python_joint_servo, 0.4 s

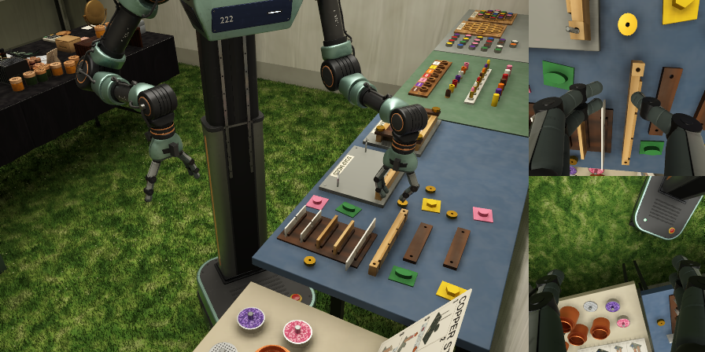R joints -28 33 132 29 -98 -91, 270 -310 192, 0 0 -100, -38 92 0, 126, tips 0 -75 146, 12 74 147, -12 74 147. L joints 10 5 82 6 -94 -145, 462 263 98, -4 -2 -100, 82 57 -5, 34, tips 0 26 145, 12 -25 147, -12 -25 147. Torso joints 931. Base. Camera 1320 -484 881, -77 32 -55, 41 91 -4
right.servo_j([-0.492, 0.571, 2.297, 0.505, -1.710, -1.592])
right.gripper.move(0.126)
right.move_thumb(0.000, -0.075, 0.146)
right.move_index(0.012, 0.074, 0.147)
right.move_middle(-0.012, 0.074, 0.147)
left.servo_j([0.170, 0.081, 1.436, 0.104, -1.647, -2.539])
left.gripper.move(0.034)
left.move_thumb(0.000, 0.026, 0.145)
left.move_index(0.012, -0.025, 0.147)
left.move_middle(-0.012, -0.025, 0.147)
torso.move(0.931)
base.move(0.000, 0.000, 0.000)

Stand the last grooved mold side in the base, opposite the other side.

right.servo_j([-0.496, 0.573, 2.300, 0.506, -1.708, -1.589])
left.servo_j([0.442, -0.054, 0.983, -0.025, -1.460, -2.503])
